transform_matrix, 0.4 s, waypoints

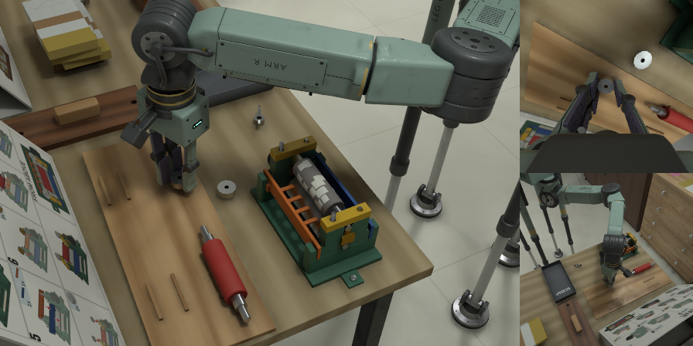R 780 -187 818, 0 0 -100, -5 100 0, 25. Camera 1224 328 1514, -54 -44 -72, -65 76 2
matrix: -0.999 -0.049 -0.001 0.780 -0.049 0.999 0.000 -0.187 0.001 0.001 -1.000 0.818; gripper: 0.025

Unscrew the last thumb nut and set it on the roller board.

matrix: -0.999 -0.052 0.000 0.780 -0.052 0.999 -0.001 -0.186 0.000 -0.001 -1.000 0.811; gripper: 0.016
